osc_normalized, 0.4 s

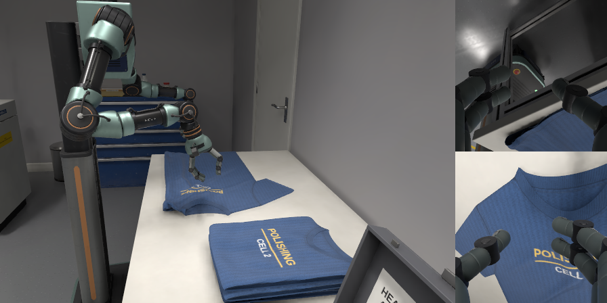R 350 -324 133, 35 -4 -94, -90 25 -35, 41, tips 0 -29 145, 12 28 146, -12 28 146. L 398 437 66, -2 -24 -97, 78 -61 13, 41, tips 0 30 145, 12 -28 146, -12 -28 147. Base. Camera 124 -1366 559, 25 92 -31, 97 -26 2

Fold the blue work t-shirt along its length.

[0.022, -0.002, -0.009, 0.000, 0.005, 0.000, 0.35, 0.000, 0.000, 0.000, 0.000, 0.000, 0.000, 0.000, 0.000, 0.000, 0.020, -0.001, -0.009, 0.000, 0.005, 0.000, 0.35, 0.000, 0.000, 0.000, 0.000, 0.000, 0.000, 0.000, 0.000, 0.000, 0.005, -0.002, 0.000]
